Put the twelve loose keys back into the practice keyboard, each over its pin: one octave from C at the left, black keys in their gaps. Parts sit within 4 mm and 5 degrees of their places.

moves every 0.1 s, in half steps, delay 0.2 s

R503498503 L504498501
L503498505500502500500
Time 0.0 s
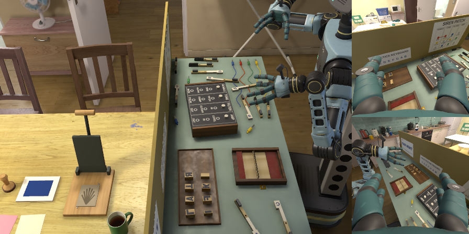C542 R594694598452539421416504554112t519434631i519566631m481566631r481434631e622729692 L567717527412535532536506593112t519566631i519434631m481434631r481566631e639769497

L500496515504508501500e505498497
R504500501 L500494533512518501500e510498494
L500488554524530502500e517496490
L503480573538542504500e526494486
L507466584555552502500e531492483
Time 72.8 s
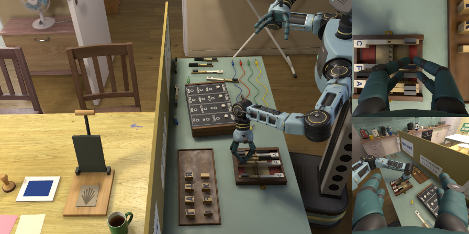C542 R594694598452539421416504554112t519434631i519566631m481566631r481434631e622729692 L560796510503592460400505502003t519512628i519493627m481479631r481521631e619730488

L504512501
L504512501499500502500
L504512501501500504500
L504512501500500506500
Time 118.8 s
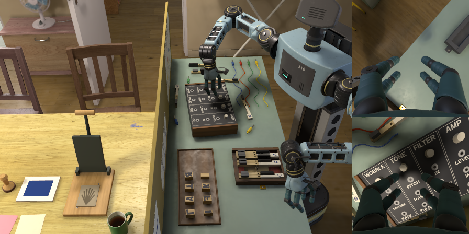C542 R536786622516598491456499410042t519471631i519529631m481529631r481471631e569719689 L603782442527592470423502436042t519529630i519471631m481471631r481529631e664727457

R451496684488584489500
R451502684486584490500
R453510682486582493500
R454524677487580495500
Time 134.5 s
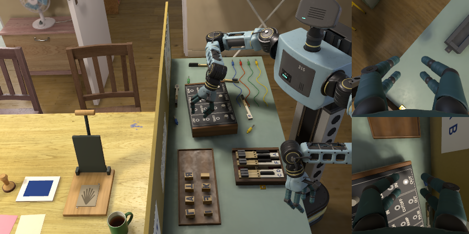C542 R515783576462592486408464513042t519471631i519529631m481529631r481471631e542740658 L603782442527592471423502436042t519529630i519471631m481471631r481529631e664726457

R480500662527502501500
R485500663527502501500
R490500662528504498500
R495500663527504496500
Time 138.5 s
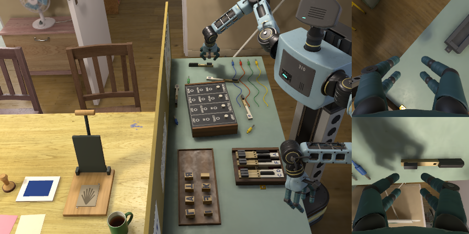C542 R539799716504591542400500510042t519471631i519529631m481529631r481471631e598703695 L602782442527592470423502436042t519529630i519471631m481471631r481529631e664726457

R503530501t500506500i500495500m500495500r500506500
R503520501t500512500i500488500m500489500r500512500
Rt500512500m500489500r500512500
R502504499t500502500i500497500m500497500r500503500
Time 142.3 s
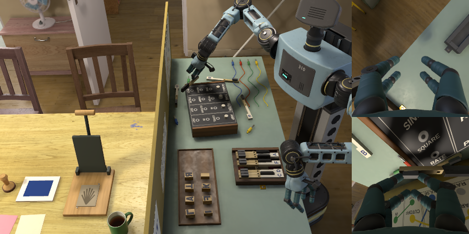C542 R511784649466591524444501417026t519480631i519522631m481508627r481493627e577713693 L602782442527592470423502436042t519529630i519471631m481471631r481529631e664726457

R500498323497432499500
R508498323497432499500e411578423
R516498325498434501500
R521498326498434501500
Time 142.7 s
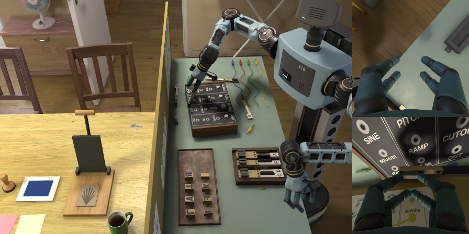C542 R509784621460591510478501402026t519480631i519522631m481508627r481493627e562726685 L602782442527592470423502436042t519529630i519471631m481471631r481529631e664726457

R530498327498434501500
R537498327498432501500
R545498329498432501500
R552498331497432499500e453534382
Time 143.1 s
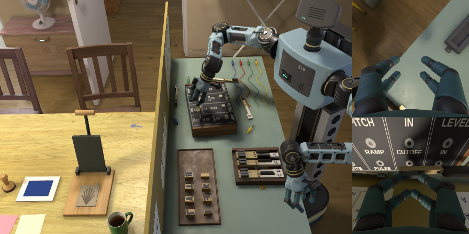C542 R511784593459591495514500401026t519480631i519522631m481508627r481493627e549737671 L602782442527592470423502436042t519529630i519471631m481471631r481529631e664726457

R559498334497434499500e460526382
R565498337497434499500
R572500339498434501500
R577500343498432501500
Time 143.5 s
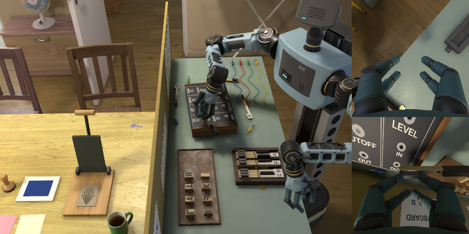C542 R520784562465591478552500415026t519480631i519522631m481508627r481493627e539745647 L603782442527592470423502436042t519529630i519471631m481471631r481529631e664726457

R585500348500432500500
R590498351499432498500
R597500354499430498500
R602502358497430499500
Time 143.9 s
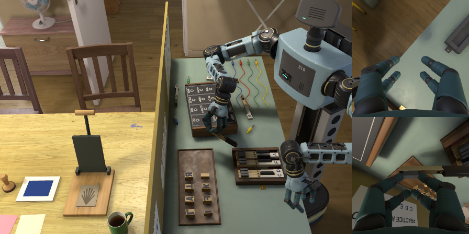C542 R530784539473591469576500435026t519480631i519522631m481508627r481493627e537746632 L603782442527592470423502436042t519529630i519471631m481471631r481529631e664726457

R605512366497432499500
R604522376497434499500
R591534399497444499500
R574542423497456499500
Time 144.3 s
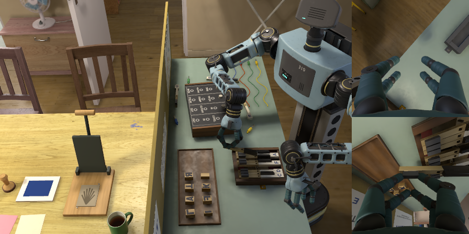C542 R548785513489591461596500473026t519480631i519522631m481508627r481493627e541747607 L603782442527592470423502436042t519529630i519471631m481471631r481529631e664726457

R548540453497472499500
R526532478497484499500
R510520493
R503510501
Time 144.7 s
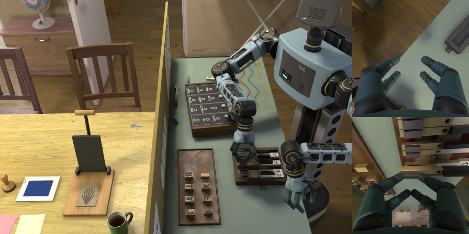C542 R560790501499591459600500496026t519480631i519522631m481508627r481493627e546748598 L603782442527592471423502436042t519529630i519471631m481471631r481529631e664726457

hold
hold
hold
hold
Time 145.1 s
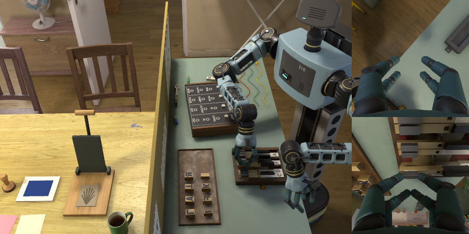C542 R560792500500591459600499498026t519480631i519522631m481508627r481493627e547749598 L603782442527592470423502436042t519529630i519471631m481471631r481529631e664726457

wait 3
R499498506
hold
hold
R501498504
hold
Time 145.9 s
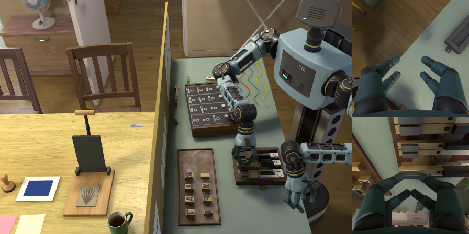C542 R560792500500591459600499498026t519480631i519522631m481508627r481493627e546749598 L603782442527592471423502436042t519529630i519471631m481471631r481529631e664726457

hold
R502500503502500499500
R499504503
R499508503501500497500
R499510503
R499512503499500496500
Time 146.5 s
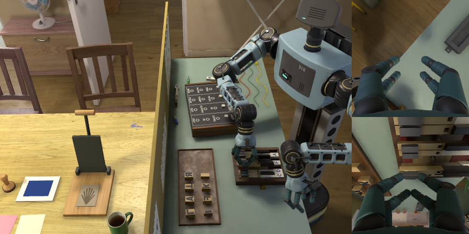C542 R560793500500591459600499498026t519480631i519522631m481508627r481493627e547749598 L603782442527592471423502436042t519529630i519471631m481471631r481529631e664726457

R499514503
R499514503
R501514504
R501514504
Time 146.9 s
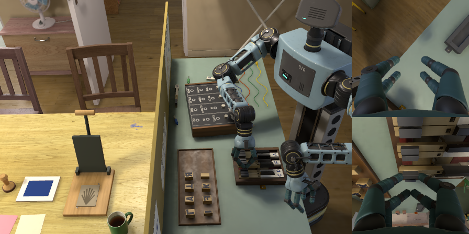C542 R560795500502591459600497498026t519480631i519522631m481508627r481493627e547750599 L603782442527592471423502436042t519529630i519471631m481471631r481529631e664726457

R501514504
R501514502
R501512502t500509498i500483494
R501512502499500503500
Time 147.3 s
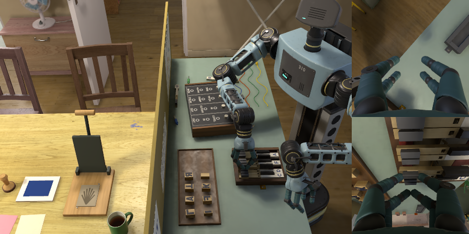C542 R560798501502591459600497498026t519480631i519522631m481508627r481493627e547751599 L603782442527592471423502436042t519529630i519471631m481471631r481529631e664726457

R501512502501500504500
R502510503
R504506502
R502504503499500503500
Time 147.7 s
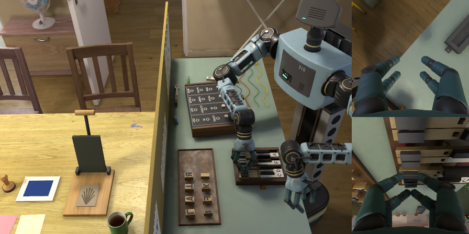C542 R560800500501591459600498498026t519479631i519522631m481508627r481493627e548752599 L603782442527592471423502436042t519529630i519471631m481471631r481529631e664726457

hold
hold
hold
Rt500509497i500485495
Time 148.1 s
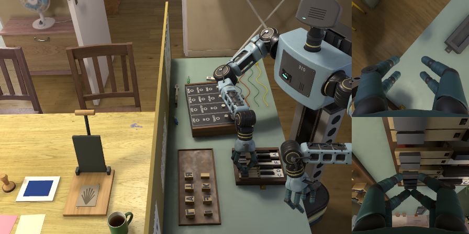C542 R560800500500591459600499498026t519479631i519522631m481508627r481493627e548752599 L603782442527592471423502436042t519529630i519471631m481471631r481529631e664726457

Rt500504499i500493498
Rt500499500i500501500m500501500r500499500
Rt500497500i500502500m500503500r500497500
R501498502t500495500i500504500m500505501r500495501
R501498502t500493500i500507500m500513502r500487502
Rt500496500i500505500m500514503r500486503
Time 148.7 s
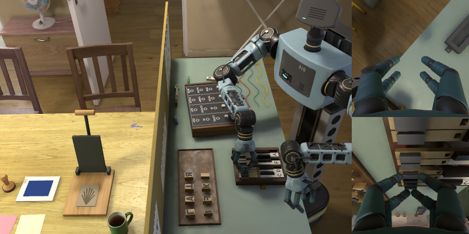C542 R560801501499591459600500498031t519477631i519524631m481510627r481491627e548752599 L603782442527592471423502436042t519529630i519471631m481471631r481529631e664726457

Ri500501500m500512503r500487503
Rt500499500i500499500m500509502r500490502
R501486504i500501500m500507501r500493501
R500468507t500499500i500501500r500495501
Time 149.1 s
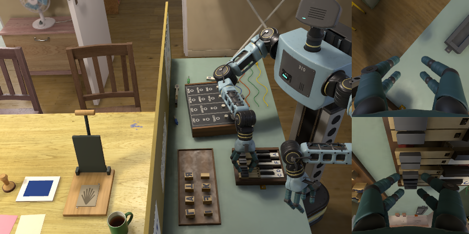C542 R560801500500591459600500498040t519472631i519528631m481523630r481477630e548752599 L603782442527592471423502436042t519529630i519471631m481471631r481529631e664726457

R501440526e479474515
R502414549
R501408555
R502416545
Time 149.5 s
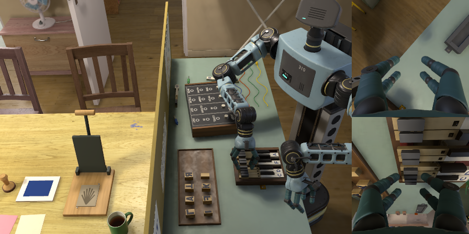C542 R560793503499591459600500498042t519471631i519529631m481529631r481472631e545749601 L603782442527592471423502436042t519529630i519471631m481471631r481529631e664726457

R501442526
hold
R502486506
hold
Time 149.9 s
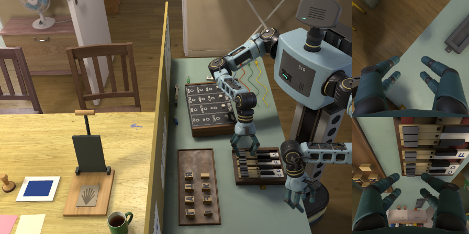C542 R560783508499591459600500498042t519471631i519529631m481529631r481471631e542745604 L603782442527592471423502436042t519529630i519471631m481471631r481529631e664727457

hold
hold
hold
B499498496
B496493485
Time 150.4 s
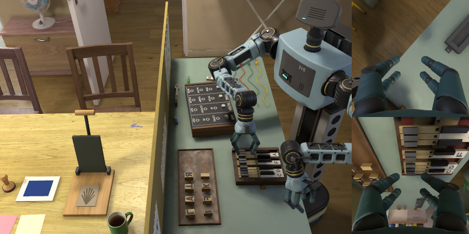C542 R560782509499591459600500498042t519471631i519529631m481529631r481471631e542745604 L603782442527592470423502436042t519529630i519471631m481471631r481529631e664726457

B491487471
B487482457
B483477445
B480472436
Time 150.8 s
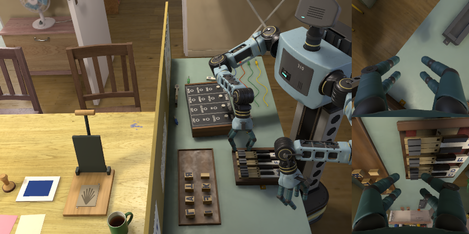C542 R556782517497591460600500492042t519471631i519529631m481529631r481471631e543745612 L595783448525592469420502440042t519529630i519471631m481471631r481529631e659726459

B478469429
B477468424
B476467421
B475467422
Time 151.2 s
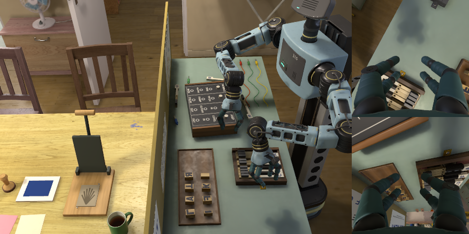C542 R547782550490591460596500474042t519471631i519529631m481529631r481471631e551745643 L572782475519592465410502457042t519529630i519471631m481471631r481529631e639726472

B476469425
B479472432
B482475440
B485479451
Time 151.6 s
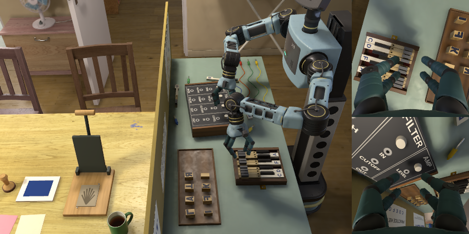C542 R545782589481591464588499453042t519471631i519529631m481529631r481471631e570745679 L553782510511592461403502478042t519529630i519471631m481471631r481529631e617726493

B489484463
B494490477
hold
hold
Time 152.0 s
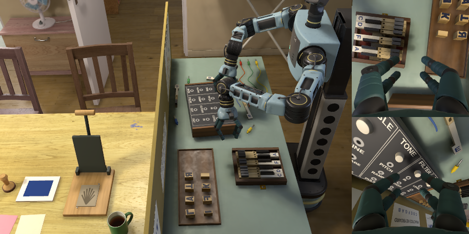C542 R548782613476591466581499441042t519471631i519529631m481529631r481471631e588745701 L545782534505592460400502491042t519529630i519471631m481471631r481529631e604727511

hold
hold
hold
hold
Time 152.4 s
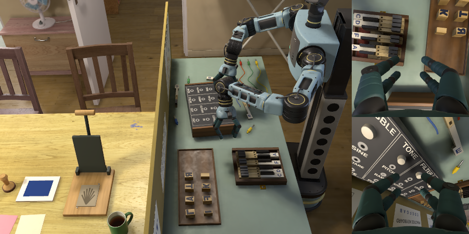C542 R548782612476591467581500441042t519471631i519529631m481529631r481471631e588745702 L545782533505592461400502491042t519529630i519471631m481471631r481529631e604727511

hold
hold
R501500503 L501498503
R501498513 L504498512502500501500
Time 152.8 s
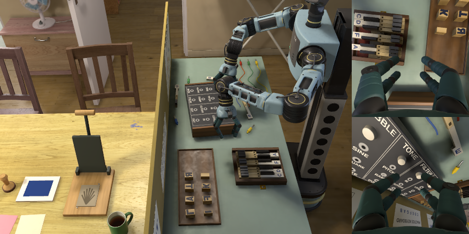C542 R548782613476591467581500441042t519471631i519529631m481529631r481471631e588745702 L545782534505592461400502492042t519529630i519471631m481471631r481529631e604726511

R500498528502500501500 L507496526504502501500
R496498554506500502500 L513496550508504501500
R492498583509502504500 L517496573513504501500
R490498610513502505500 L522496598516506502500
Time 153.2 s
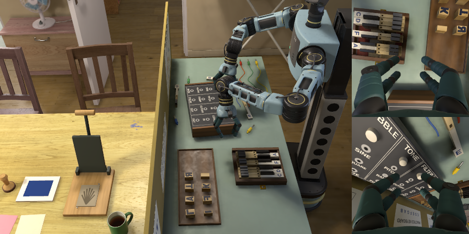C542 R548782616476591468581500441042t519471631i519529631m481529631r481471631e588745704 L545782537504592462400502492042t519529630i519471631m481471631r481529631e604727511

R491498629515502506500 L526494617521506502500
R494498639515502506500 L529494627523508502500
R498500645517502506500 L529494631523508500500
R503500644517502506500 L529494631523508500500
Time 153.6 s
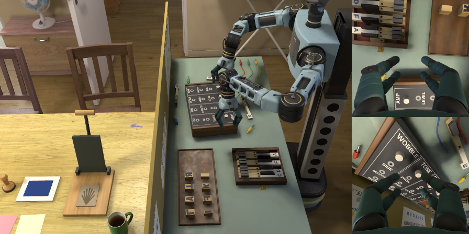C542 R546782634473593474580507441042t519471631i519529631m481529631r481471631e593744717 L549781553502596471400501496042t519529630i519471631m481471631r481529631e600727514

R506500646519502507500 L529494631524508498500e455502534
R513500646517504506500 L529494631526508499500
R517498646517504506500 L529494631526506499500
R524500644518504505500 L529494633525506501500
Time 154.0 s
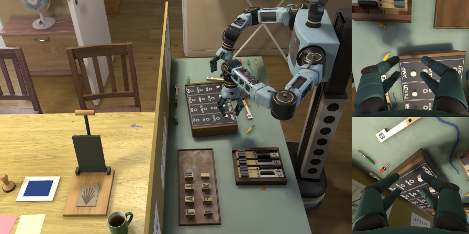C542 R546782654469593482579514441042t519471631i519529631m481529631r481471631e599742728 L552781571501598482400501500042t519529630i519471631m481471631r481529631e595729517

R529500644519502505500 L529494633524506498500
R533500643519502505500 L529496631524508498500
R536500640519502505500 L529496631524508498500
R542500638518502505500 L529496631526508499500
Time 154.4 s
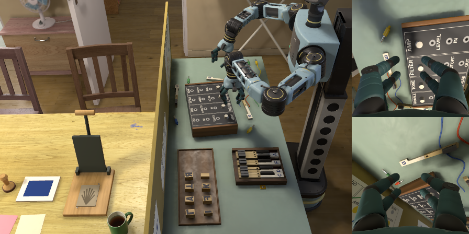C542 R549782677466594491578522441042t519471631i519529631m481529631r481471631e612739742 L556780592501600494400501504042t519529630i519471631m481471631r481529631e587730524

R547500636518504505500 L529496631526508499500
R553500636518504505500 L527494630526508499500e460512570
R556498633517504506500 L527494630526508499500
R561498632517502506500 L527496630524508498500
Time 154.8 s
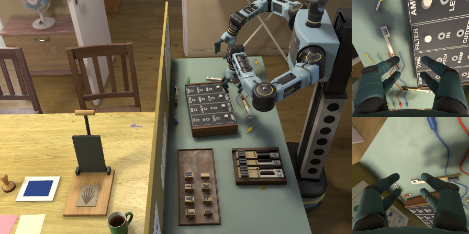C542 R555782699463593500576530442042t519471631i519529631m481529631r481471631e628734752 L561780613502600507400501508042t519529630i519471631m481471631r481529631e580733535

R565498627518502505500 L528496628524508498500
R567498622518502505500 L528502628527508497500
R567500616518502505500 L528508628527508497500
R560498596514502503500e597454488 L527522630527508497500
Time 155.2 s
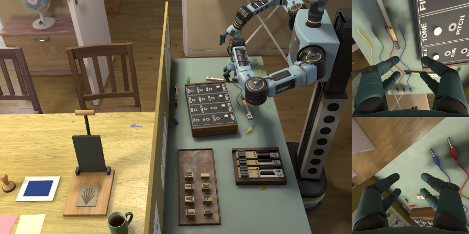C542 R564782721460591508574538444042t519471631i519529631m481529631r481471631e649726757 L565779634503598519401501513042t519529630i519471631m481471631r481529631e574735547

R549498574512502502500e571468487 L526538628526508499500
R532498546 L525556625524506498500
L523566618524506498500
R507500509 L520570600520506497500
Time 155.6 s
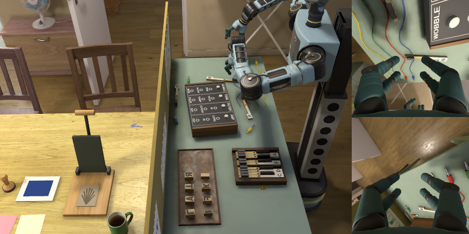C542 R573782736458589515573543447042t519471631i519529631m481529631r481471631e665718755 L569783655506595532401501517042t519529630i519471631m481471631r481529631e571739560

L518566577518504498500
L511552549
R503498497 L507536526
L503520510504500501500
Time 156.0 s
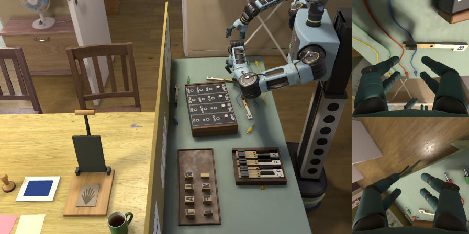C542 R574782738458589517573544447042t519471631i519529631m481529631r481471631e668717754 L572793671509591541402501520042t519529630i519471631m481471631r481529631e573746572

hold
hold
hold
L501500498
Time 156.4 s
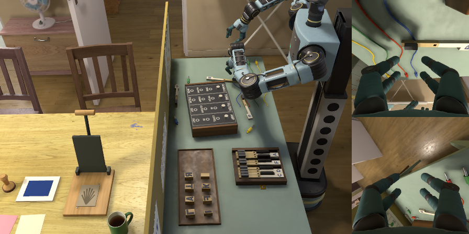C542 R575782738458589517573544447042t519471631i519529631m481529631r481471631e668717754 L573797674509590543402500520042t519529630i519471631m481471631r481529631e574749574

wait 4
R500498494 L502500494
hold
hold
hold
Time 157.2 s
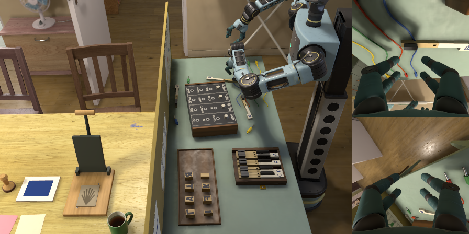C542 R575782738458589517573544447042t519471631i519529631m481529631r481471631e668717754 L572797674509590543402500520042t519529630i519471631m481471631r481529631e574749574

hold
L501508498
L499520497
L499532497
L499538497
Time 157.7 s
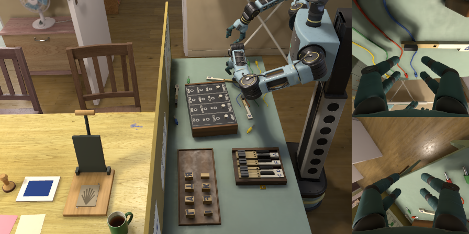C542 R575782738458589517573544447042t519471631i519529631m481529631r481471631e668717755 L572798673509590543402500520042t519529630i519471631m481471631r481529631e574749573

L501534498
L503528499t500495500i500506500m500506500r500495500
L501518496t500489500i500512500m500512500r500489500
L501510496t500489500i500512500m500512500r500489500
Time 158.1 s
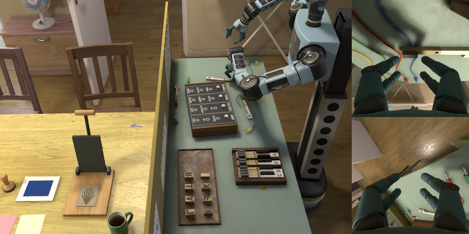C542 R574782738458589517573544447042t519471631i519529631m481529631r481471631e668717755 L572804673509590543402500520040t519528630i519472631m481472631r481528631e575752574

Lt500499500i500503500m500502500r500498500
Lt500498499i500507497m500504498r500496498
Lt500494497i500513495m500509496r500491496
Lt500492497i500514495m500511496r500489496
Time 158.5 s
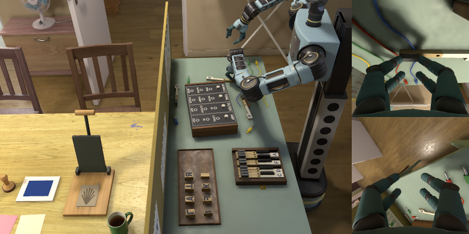C542 R575782738458589517573544447042t519471631i519529631m481529631r481471631e668717755 L572805673509590543402500520028t519523631i519478631m481480631r481520630e575752573

Lt500490497i500514495m500510496r500490497
Lm500506499
L503492499
L503484499m500501500r500499500
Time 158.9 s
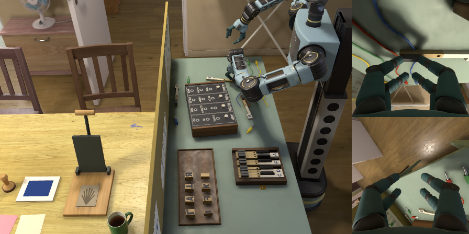C542 R574782738458589517573544447042t519471631i519529631m481529631r481471631e668717755 L572805673509590543402500520026t519522630i519479631m481492626r481509627e575752573

L503472499
L501464498
L501462498
L501466498
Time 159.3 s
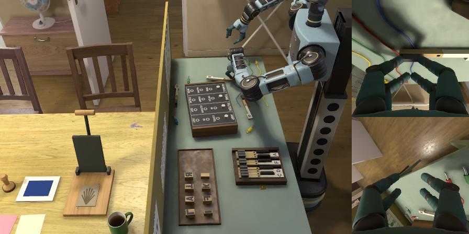C542 R574782738458589517573544447042t519471631i519529631m481529631r481471631e668717755 L572802673509590543402500520026t519522630i519479631m481493627r481508627e575751573

hold
L501488498
hold
hold
